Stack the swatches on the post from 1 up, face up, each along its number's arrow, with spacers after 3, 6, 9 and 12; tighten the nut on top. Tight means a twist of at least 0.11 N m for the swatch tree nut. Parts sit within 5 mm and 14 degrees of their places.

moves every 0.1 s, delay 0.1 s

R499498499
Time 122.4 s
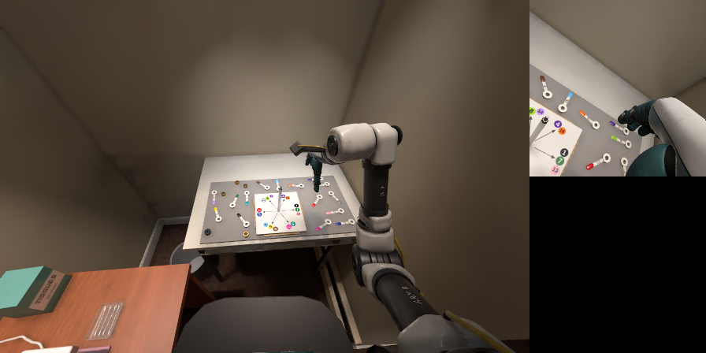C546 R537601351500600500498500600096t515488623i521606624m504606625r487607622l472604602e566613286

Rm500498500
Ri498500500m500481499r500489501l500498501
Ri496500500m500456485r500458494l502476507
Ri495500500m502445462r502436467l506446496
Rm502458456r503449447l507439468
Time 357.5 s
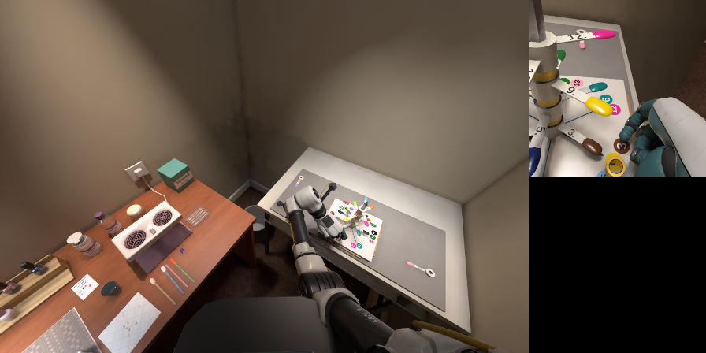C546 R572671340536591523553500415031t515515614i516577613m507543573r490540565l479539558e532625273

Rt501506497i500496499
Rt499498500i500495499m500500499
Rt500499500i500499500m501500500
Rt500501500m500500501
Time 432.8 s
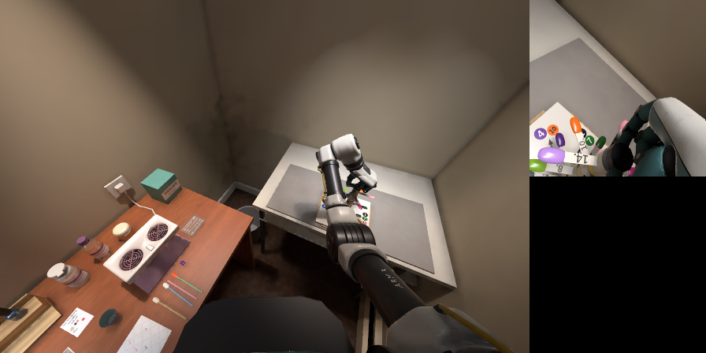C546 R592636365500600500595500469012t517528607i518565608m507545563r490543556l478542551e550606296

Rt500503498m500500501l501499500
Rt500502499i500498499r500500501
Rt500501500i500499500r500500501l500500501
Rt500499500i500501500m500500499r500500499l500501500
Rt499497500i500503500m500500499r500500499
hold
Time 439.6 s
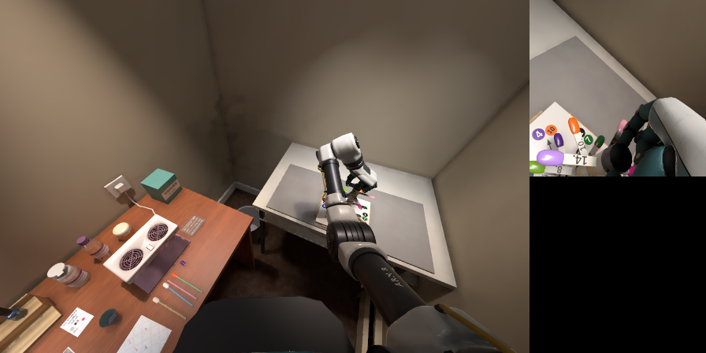C546 R592635365500600500595500468016t517525607i517568608m507545563r490542556l478542551e550606297

R499499499500488500500
R500499500500470500500t500500499m500499505r500499504l501498502
R500499499500454500500m500499506l501498505
R501498499501445500500m500500507r500498507l501499504
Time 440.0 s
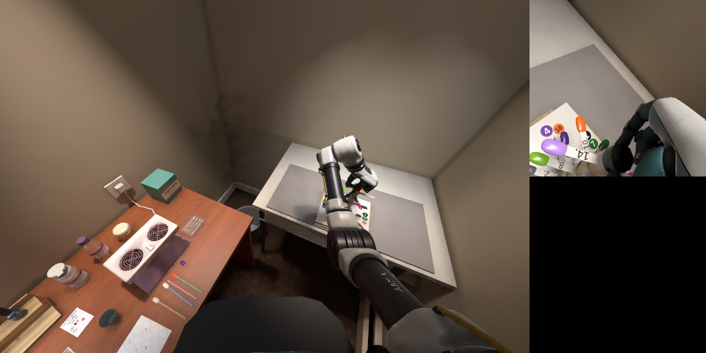C546 R592636365500600499600500491016t517525607i517568608m507544565r490542558l478540552e551609294

R500498499501442500500m500500506l500499503
R500498499501440500500m500500505r500499504l500500502
R500498500500440500500
R500498500500441500500r500500502l500500502
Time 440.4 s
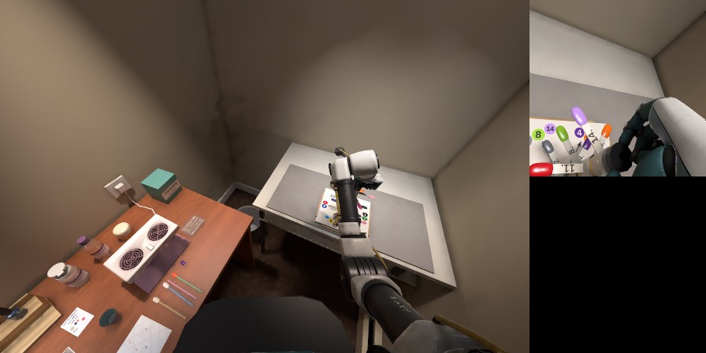C546 R593636366500600500578500562016t517525606i517568608m507544573r490540564l478539556e558620280

R499498501500441500500
R498498501501441501500l500500502
R498498500501441501500r500500501
R499498500500441501500m500500501l501500501
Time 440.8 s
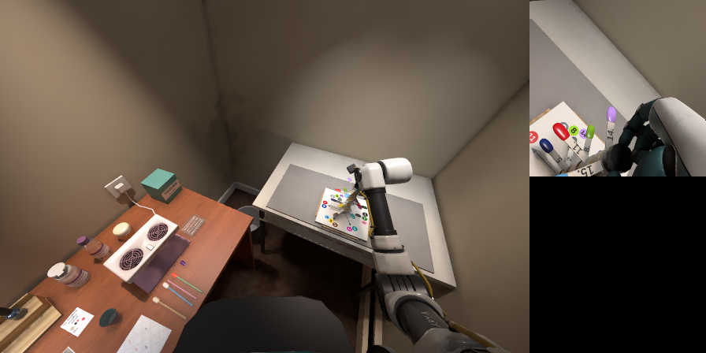C546 R592636366501600499512501599016t517525606i517568608m507544574r490540565l478539558e576619271

R499498500500442501500l501500501
R499497501500443502500
R498497501500444502500
R498497501500444501500
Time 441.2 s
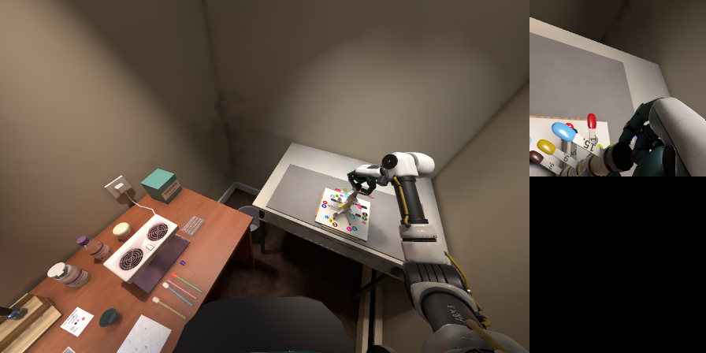C546 R592636367501600500440501580016t517525606i517568608m507544574r490540566l479539559e589609273

R498498500500446501500
R497498499500452501500
R497497499500459501500
R498496498500473500500
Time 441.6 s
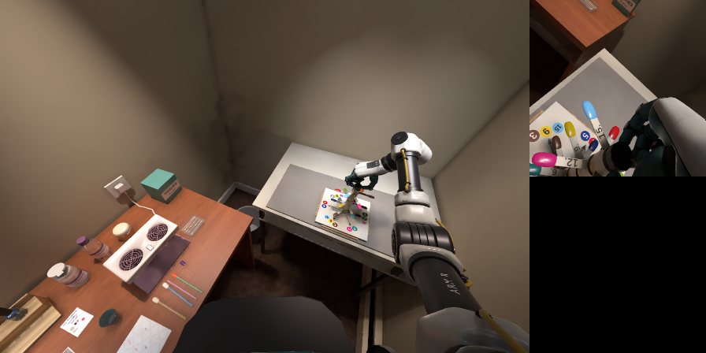C546 R592636367500600500403500525016t517525606i517568608m507544574r490540566l479539559e584597291

R498496498500487500500
R499498497
Rt501503500i500496500
R499498498500500499500t501505500i501495500
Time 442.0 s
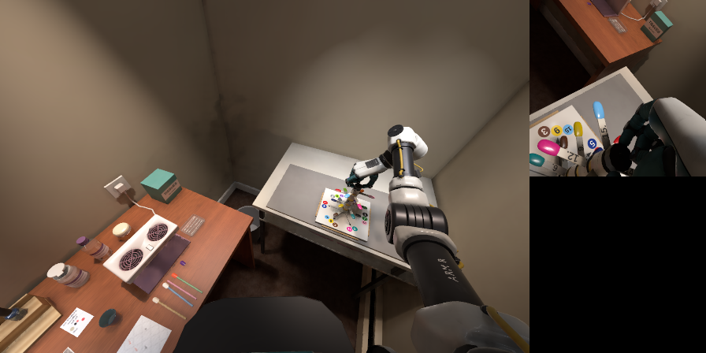C546 R592635367499600500400499508016t517525606i517568608m507544574r490540566l479539559e580589298

Ri501495500
Rt500501500i500499499
Rt500501499i500497498m500500499r500500499
Rt500503498i501495497m500500497r500500497l500500498
R499498498500501500500t500505497i501494497
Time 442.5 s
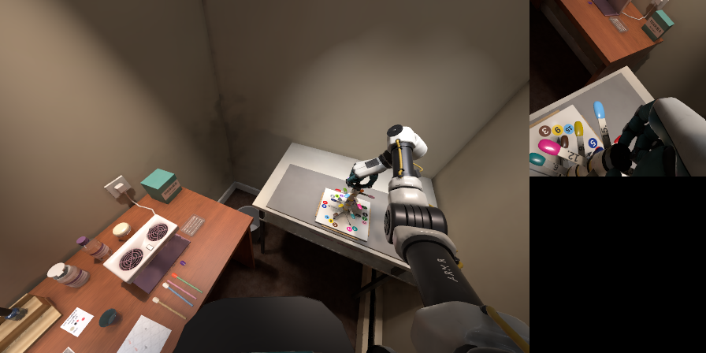C546 R592635367500600500400500508012t517527606i517565608m507544574r490540566l479539559e580589299

R500498498500512500500t500505498m500500497r500500497l501500497
R500498498500525500500t500506498i501493498m500500497r500500497
R500498498500536500500m500500497l501500498
R500498498501545500500m500500497r500500497l500500498
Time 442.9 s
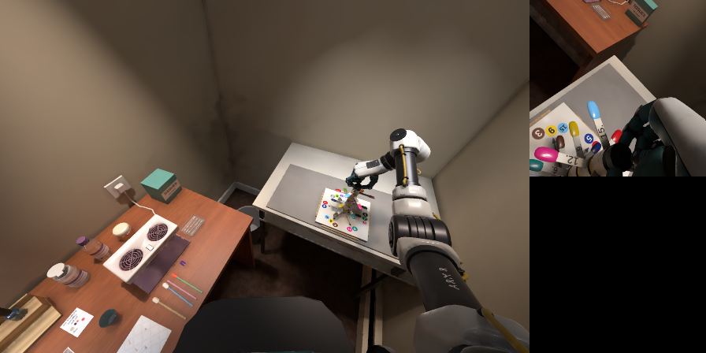C546 R592636367500600500404500527011t517529606i518565608m507544570r491540562l479540556e583594294

R500498498501553500500m500500497l500500498
R499498498501557500500m500500497r499500497l500500498
R499498498500558500500
R499498498500558500500m500500497r500501498l500501498
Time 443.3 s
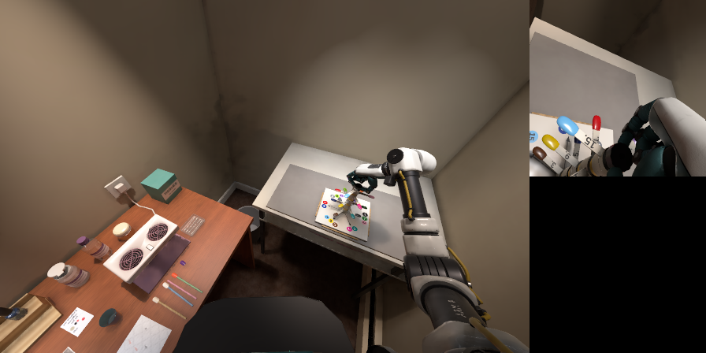C546 R592635367501600500443501582010t517529606i518565608m507544566r490540559l479540554e589607276

R499498498501560500500
R499498498501561500500
R499498498501561500500t501505498m500501499r499501499l500501499
R499498498500560499500
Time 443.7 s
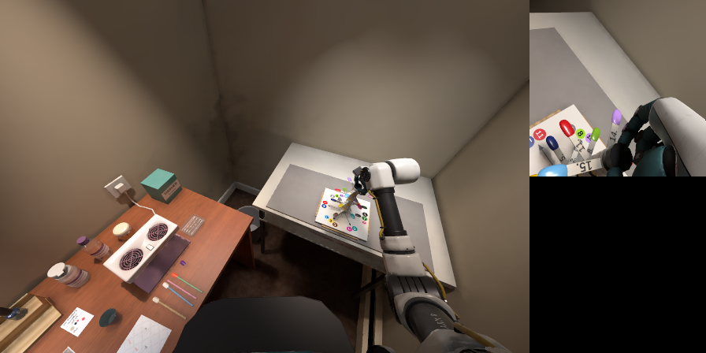C546 R592635366499600500517500599010t517529606i518565608m507544564r491540557l479541552e581617269

R498498498499560499500
R498498498499561499500r500502499
R498498498499562499500
R498498498499561499500
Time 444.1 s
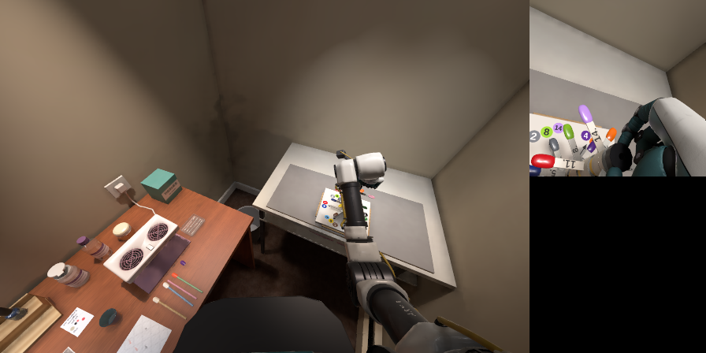C546 R592636366499600500582501558011t518529606i518564608m507545563r490542556l478541552e562620278

R498498499499560499500
R498498499499554499500
R498498499499545499500
R498497499499530499500
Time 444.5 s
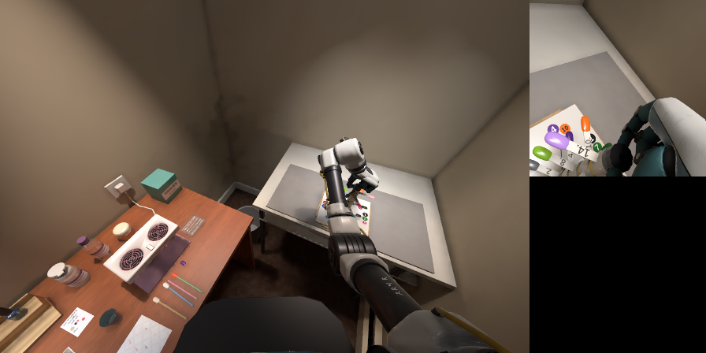C546 R592636366499600500599501487011t517529606i518564608m507545563r490543556l478541551e552611291

hold
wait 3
R499498499
Rt500503499i500496499
Rt500501500i500499500
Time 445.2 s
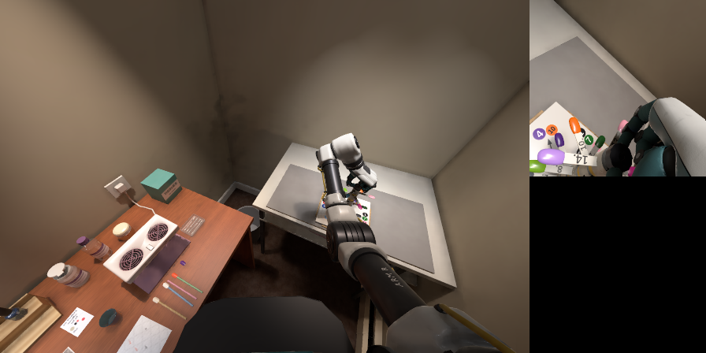C546 R592635365500600500595500469011t517529607i518564608m507545563r490543556l478541551e550606297

Rt500498500i500502500
Rt500496501i500503499
hold
Rt500498500i500502500
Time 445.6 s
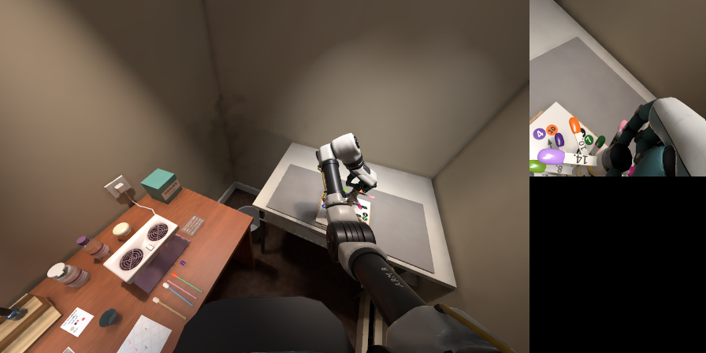C546 R592635365500600500595500469014t517526607i518567608m507545563r490543556l478541551e550606297

R499498499500492500500t500500499m500499504r500500503l500499502
R500498499500475500500i500501500m500498507r500499504l501497503
R500499499501458500500m500498507r500498507l500498505
R501499498501448500500m500500506
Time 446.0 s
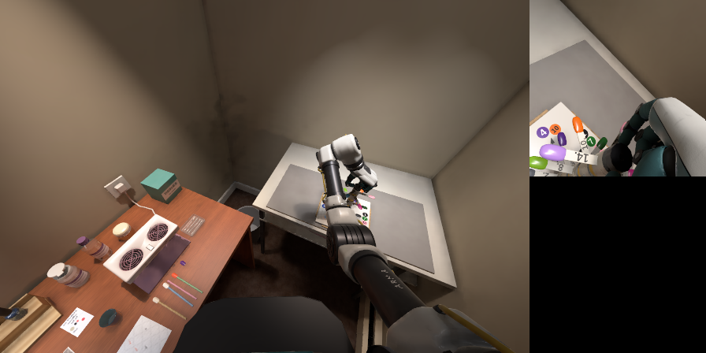C546 R592635366500600499598500481016t517525607i517569608m507543567r490542558l478540553e551608294

R501498498501443500500m500501504r500500503l500500502
R500498499500442500500r500500502l501500502
R500498500500441500500m499500502r500500502
R500498501500441500500
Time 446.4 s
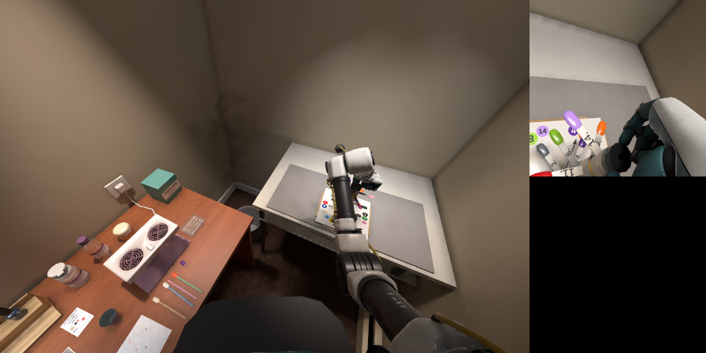C546 R593636366500600500587501549016t517525607i517569608m507544573r490541563l478539557e557619281

R499498501501442500500m500500501r500500502l500500502
R499498500501442500500
R498498500501442501500
R499498500500442501500
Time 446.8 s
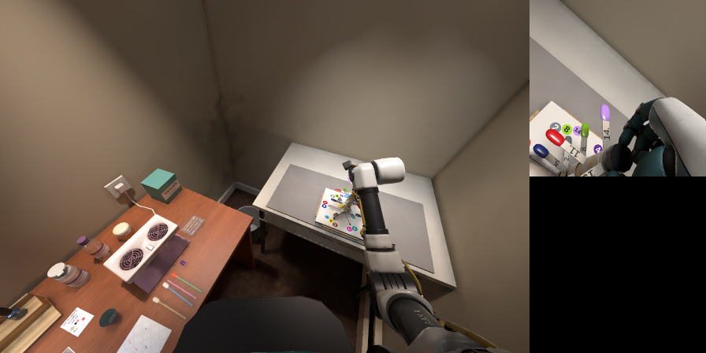C546 R592636366501600499528500596016t517525607i517569608m506543574r490541566l479539559e575620271

R499498500500442501500r500499500
R499498501500442501500
R498498501500443502500
R498498501500443502500
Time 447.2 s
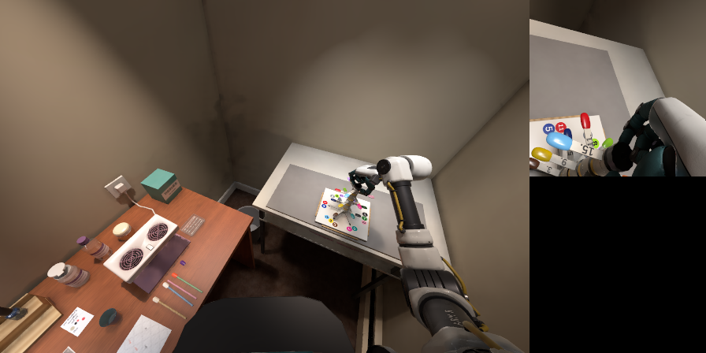C546 R592636367502600500454501589016t517525607i517569608m506543574r490540566l479539560e588610272

R498498500500446501500
R498497500500450501500
R497497499500457500500
R497496498500472500500
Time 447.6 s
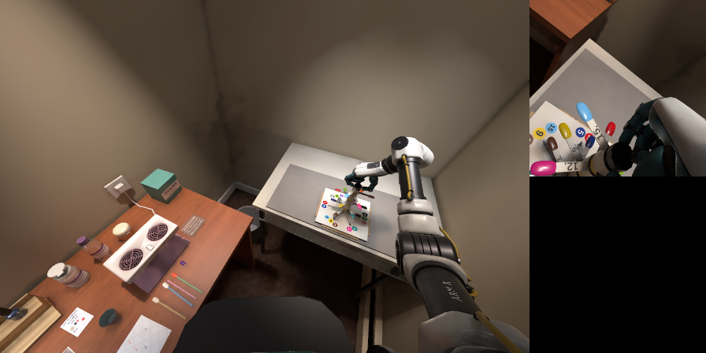C546 R592636367500600500407500538016t517525607i517569608m506544574r490540566l479539560e585598289

hold
R499497497500497500500
R499498498t500505500i500495500
hold
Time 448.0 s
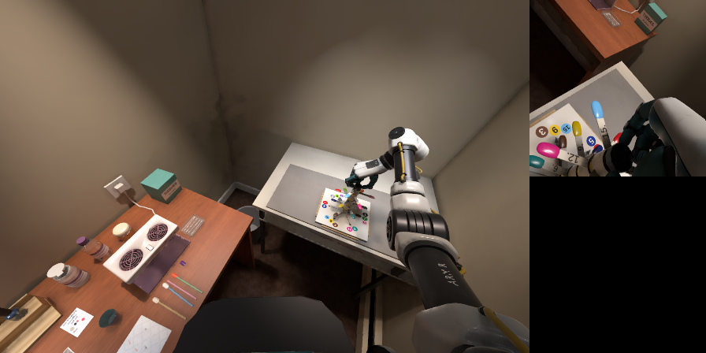C546 R592636367500600500401500514016t517525607i517569608m506544574r490540566l479539560e582592296

Ri500495500
Rt500499499i500499499
Rt500501498i501497498m500500499r500500499l500500499
Rt500504497i501495497m500500497r500500497l501500497
R499498499500503499500t500506498
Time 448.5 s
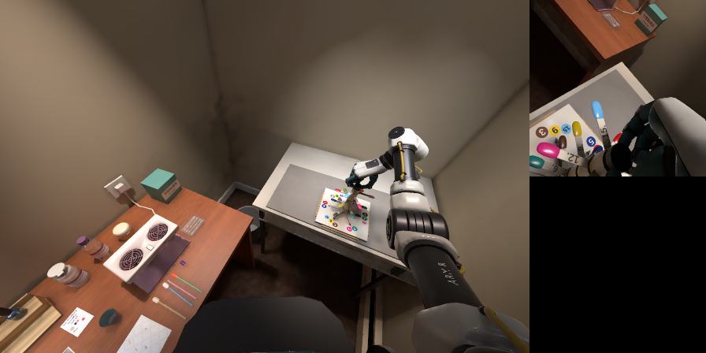C546 R592636367500600500401500513013t517527606i517565608m507544574r490540566l478539559e581591296

R500498499500516499500t500506498i501494498m500500497r500500497l501501497
R500498498500530500500m500500497r500500497l501501497
R500498498500542500500m500500497r500500497
R500498498500549500500m500500497r500500497l500500498
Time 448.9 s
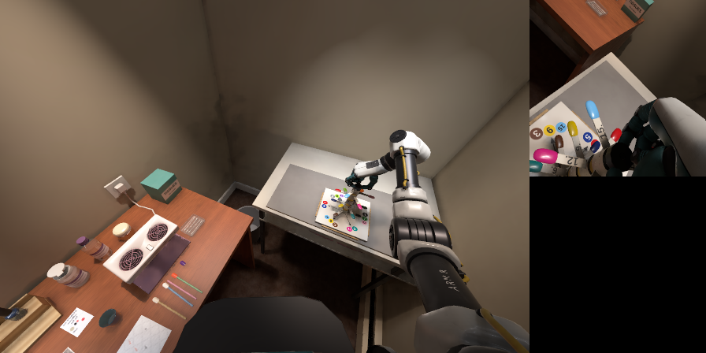C546 R592636367501600500405501531011t518528606i518565607m507544570r490540562l479540556e584597290

R500498498500554500500m500500497r500500497l500500498
R499498498501557500500
R499498498501558500500m500500497r500501498l500501498
R499498498501558500500
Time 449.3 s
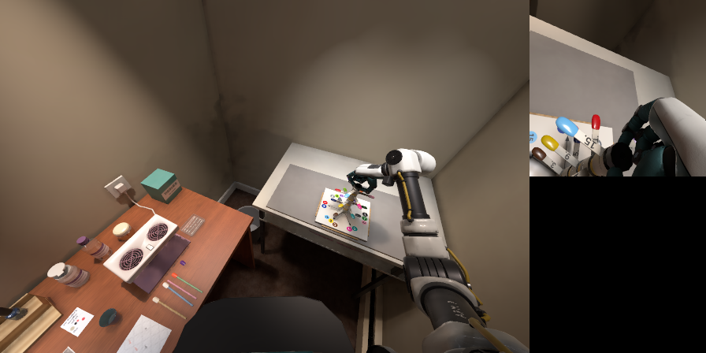C546 R592636367501600499446501584010t517529606i518565607m507544567r491540559l479540553e589609274

R499498498500558500500
R499498498500558500500t501505498m500501498r499501499l500501499
R499498498500559500500
R499498498500559500500
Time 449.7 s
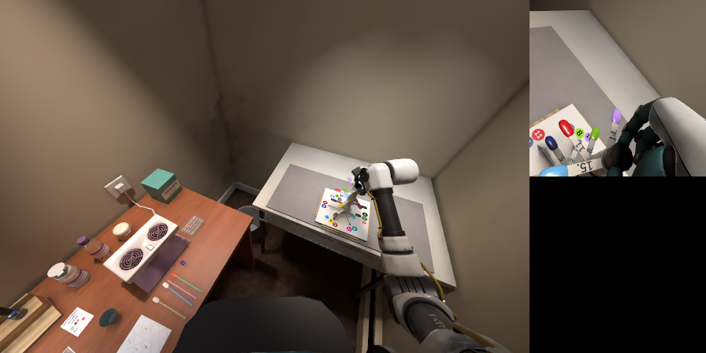C546 R592636366500600500519500598010t517529606i518565608m507544564r490541557l479541552e578619270

R498498498499559500500r500501499
R498498498498559499500
R498498499498558499500
R498498499499559499500
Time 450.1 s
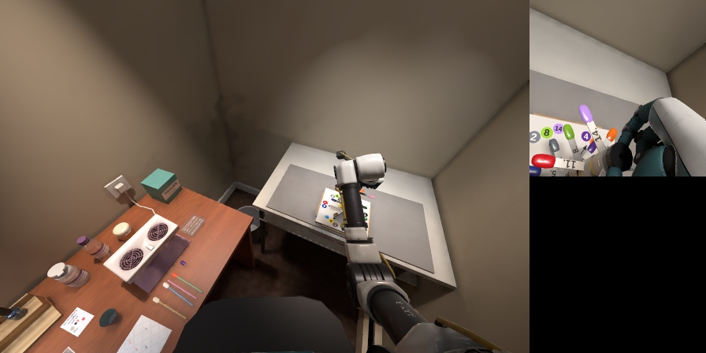C546 R593636366499600501581500559011t518529606i518565608m507545563r490542556l478542551e560620279

R498498499499555499500
R498498499499548500500
R498497499499536500500
R499497498499519500500
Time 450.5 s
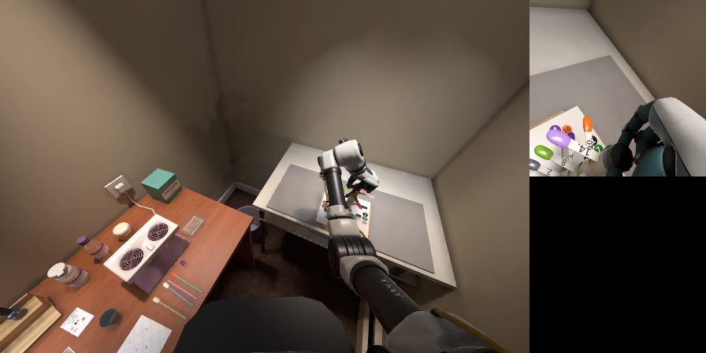C546 R592636366500600501600500491011t517529606i518565608m507545563r490542556l478542551e551611292

hold
hold
Rt501504498i501495498r500501499
Rt500501499i500498499r500501500
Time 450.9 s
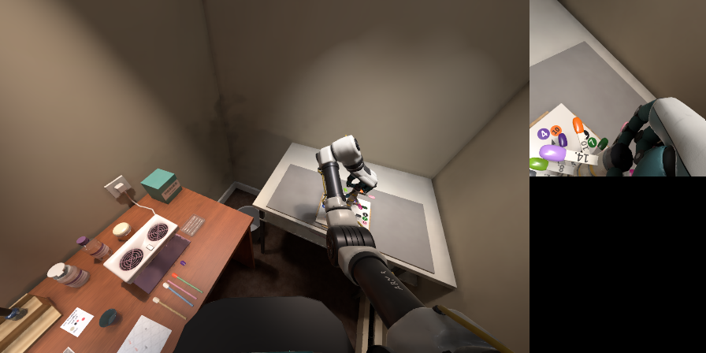C546 R592636365501600501597500475011t517529606i518565608m507545563r490542556l478542551e551608295

Rt500499500i500501500r500499500
R499498499t499496501i499503500r500499500
Ri500503500
Rt500498500
R498498499499497501500t500500499i500501500m500500501r500500501l500500501
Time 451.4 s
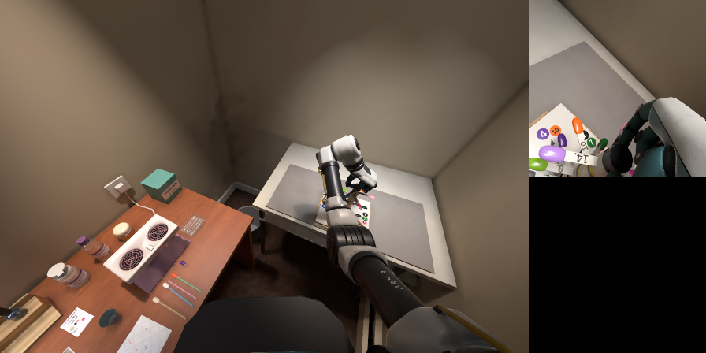C546 R592636365500600500597500475016t517525607i517568608m507545563r490542556l478542551e550608295

R499498499499481501500m500499505r500499502l500499504
R500499499500462500500m500498507r500499506l500499503
R500499498500447500500m500499507r500499504l501498505
R500498498500442500500m500500506r500500503l500499503
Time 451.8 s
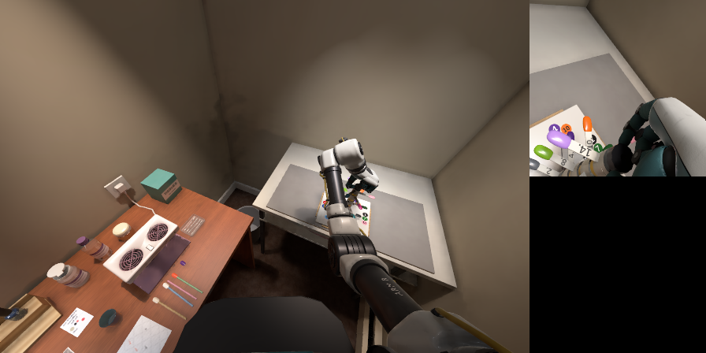C546 R592636365500600500600500506015t517525606i517568608m507543569r490540560l478541554e552612291

R500498499500439500500r500500502l500500503
R501498500501439500500r500500502l500500502
R500498501501438500500m500500501r500500502
R499498501501438500500r500500502
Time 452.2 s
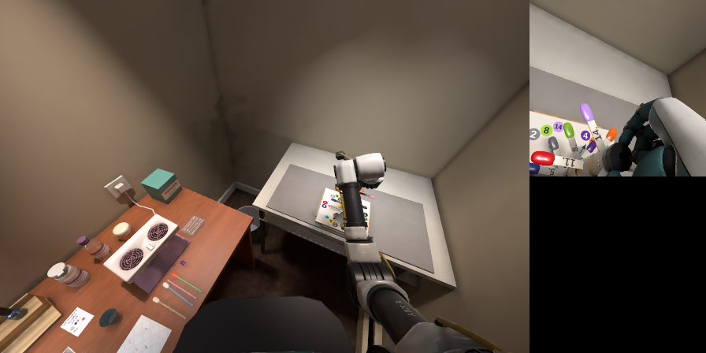C546 R593636366500600499566500575016t517525606i517568608m507543573r490540563l478540558e562620277

R498498500501438501500r500500502l500500501
R498498500500438501500r500500502
R498497500500440501500m500500501
R499498501500440501500
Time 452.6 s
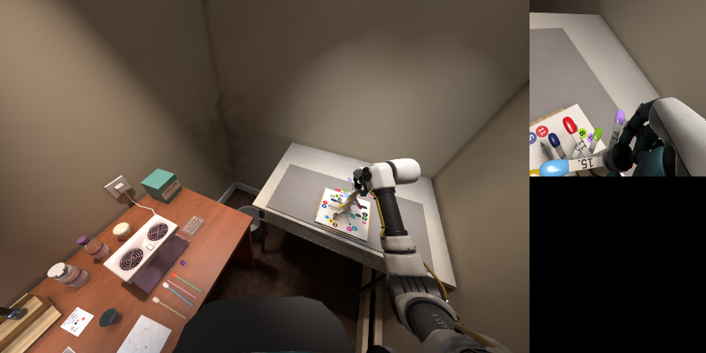C546 R592636366502600499491501600016t517525606i517568608m507543574r490540565l478540559e581617269

R499497500500442502500l501499501
R498497500500443502500
R498497500500445502500
R498498500500448501500
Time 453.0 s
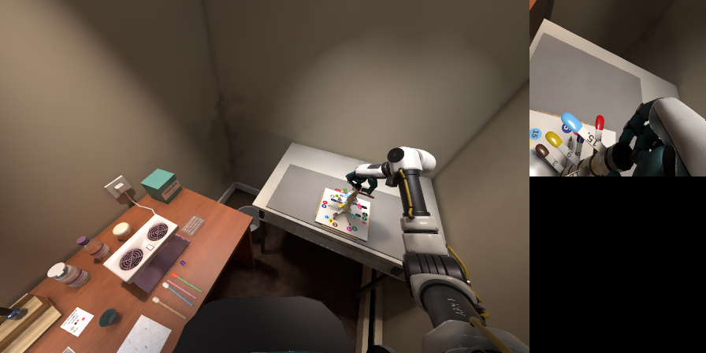C546 R592636367501600500425501566016t517525606i517568608m507543575r490540566l479539560e589606277

R497497500500461501500
hold
R498497498500494500500
Rt501502500i500498500
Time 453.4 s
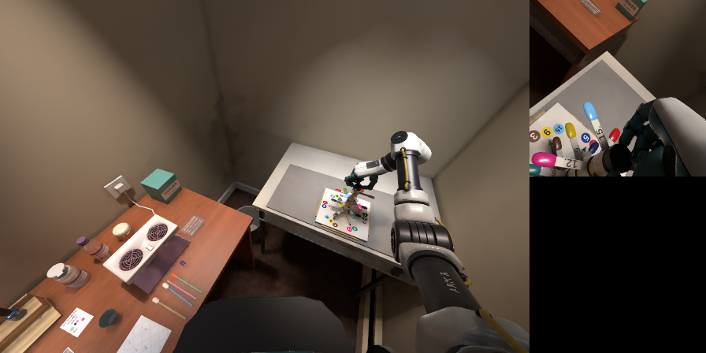C546 R592636367500600500404500528016t517525606i517568608m507543575r490540566l479539560e584596291

Rt501505500i501495500
hold
Rt500501500i500495500
Rt500501499i500498499m500500499l500500499
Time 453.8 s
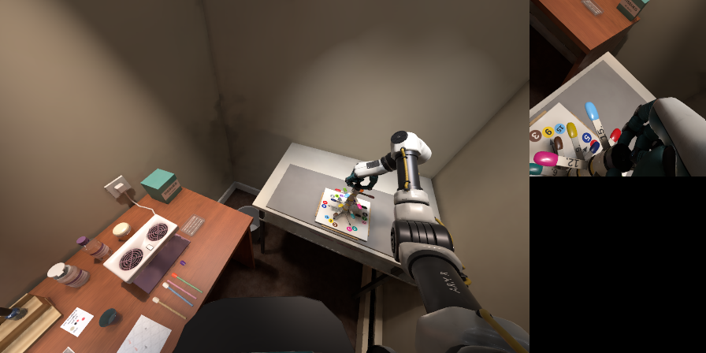C546 R592636367500600500404500528011t517528607i518565608m507543575r490540566l479539560e584596292

Rt500505498i500495497m500500497r500500497l500500498
Rt501510496i502492495l501500497
R500499499500513499500m500500497r500500497
R500498499500531499500t501510496i502491496m500500497r500500497l501501497
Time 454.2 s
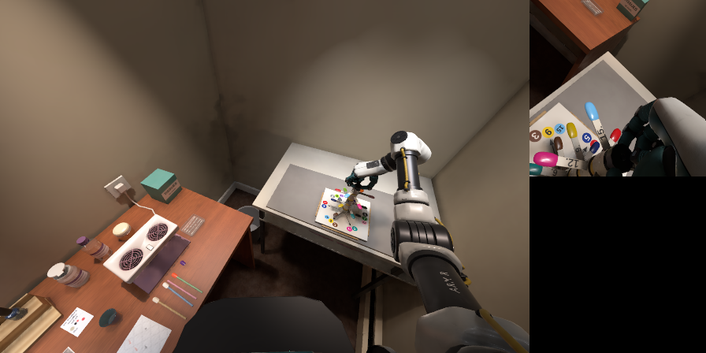C546 R592636367500600500404500529010t518528606i518564607m507543572r490540563l479539557e584596292

R500498498500547500500i501491497m500500497
R500498497501554500500m500500497r500500497l500500498
R500498497501557500500m500500497r500500497l500500498
R499498498500558500500
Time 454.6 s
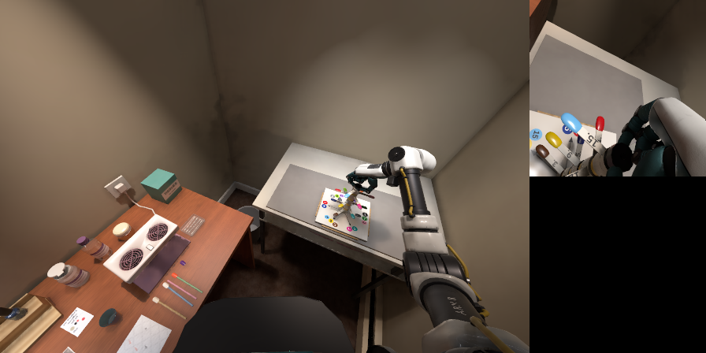C546 R592636367501600500437501578010t518529606i518564608m507543568r491540560l479539555e589606278

R499498498500558500500t501508497m500500497r499501497l500501498
R499498498500558500500
R499498498501558499500
R499498498500557499500m500501498r500501499l500501499
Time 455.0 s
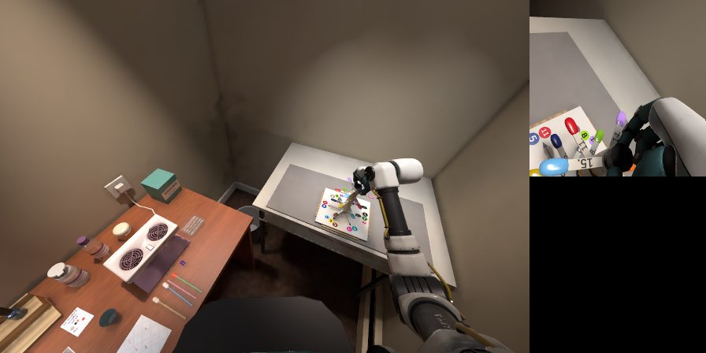C546 R592636366499600500507500600010t518529606i518565608m507543565r490541557l479540552e583616269

R499498498500550499500
R499498498499543499500
R499498498499536499500m500501499r500501499l500501499
R499498498499531499500
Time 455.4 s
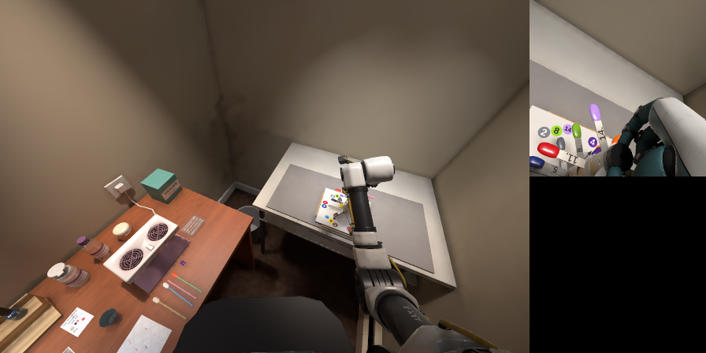C546 R592636366500600501565500576010t517529606i518564608m507544563r490542557l478541552e566621274

R499498497499529499500
R499498497499528500500
R499498498499528500500
R499498498500528500500
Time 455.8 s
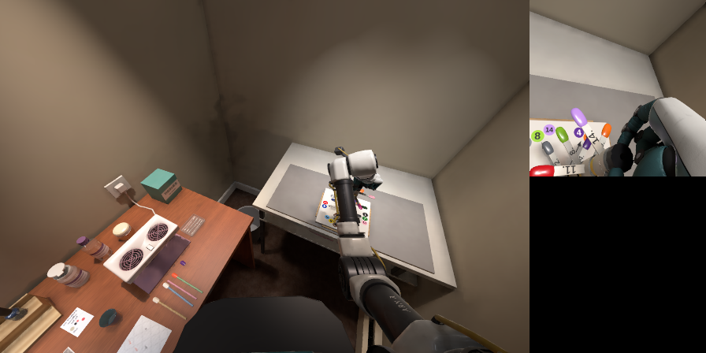C546 R592636365500600500588500547011t516529606i518564608m507545563r490542556l478542551e558619280

R499498498500528500500
R499498497500528500500
R498498497499529500500
R498498498499529500500t507509496r500501500
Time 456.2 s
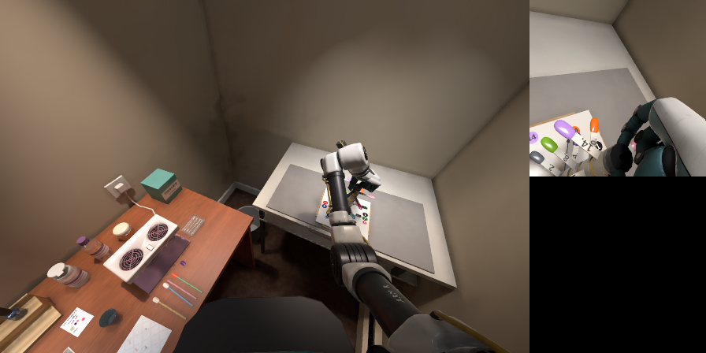C546 R592636365500600500599500513011t514529607i518564608m507545563r490542556l478542551e553615287

R498498501500521500500
Rt505508497i501493497
Rt502504499i500497499
Rt500499500i500501500r500499500
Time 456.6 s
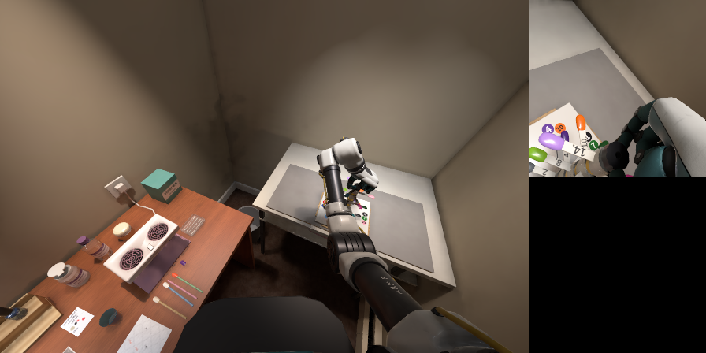C546 R592636365500600500599500489010t514529606i518563607m507545563r490543556l478542551e551611292

R499498501500500500500t501497500i500502500
Rt501494501i500504500
hold
Rt500497500
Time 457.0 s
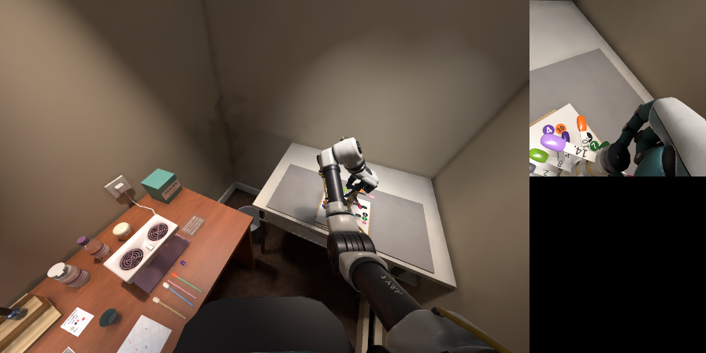C546 R592636365500600500599500489016t513525607i518567608m507545563r490542556l478542551e551611292

Rt501500499i499502500m500499504r500499502l500499501
Rt502501499m500499506r500499506l501498505
Rt503501500r500499506l500498504
Rt502500500m500500506l501498504
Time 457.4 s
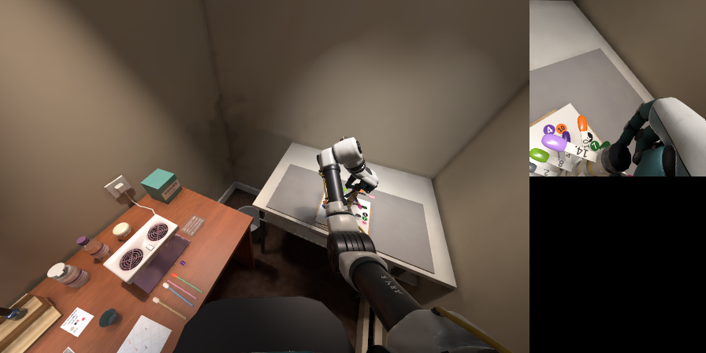C546 R592636365500600500599500489017t515524607i517569608m507544567r490541560l478540554e551611292

Rm500500505r500500502l501498503
Rt501500500m500499505r500500502l501499503
hold
R499495499t500495500i499505500r500500502
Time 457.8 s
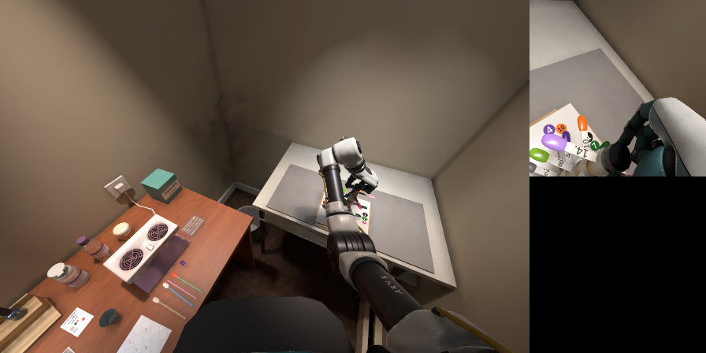C546 R592636365500600500599500489017t517524607i517569608m507543573r490541563l479538558e551611292

R499487499r500500502l500500501
R500479499t499494500i499507500l500500501
R503474498500498500500t499490509i499514513
R510473496500495500500t499487515i499515516
